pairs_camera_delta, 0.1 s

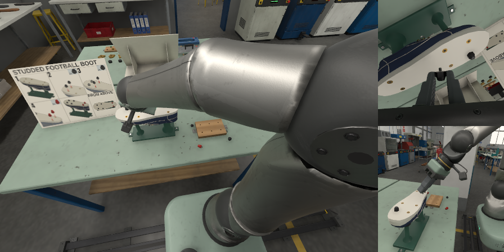R -186 -69 564, -24 5 97, -94 -25 -22, 17. Camera 632, 0 -61 -79

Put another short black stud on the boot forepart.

position x=-22 y=+3 z=+6 rotation rx=+11.0 ry=-1.1 rz=-5.5 grip=-16
